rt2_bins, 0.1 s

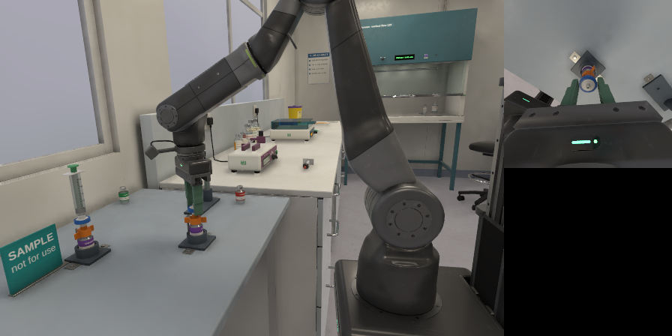R 501 -68 95, 0 0 -100, 67 -74 0, 35. Camera 214 603 355, 20 -95 -23, -98 -20 -4

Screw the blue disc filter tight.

0 128 128 128 128 128 128 138
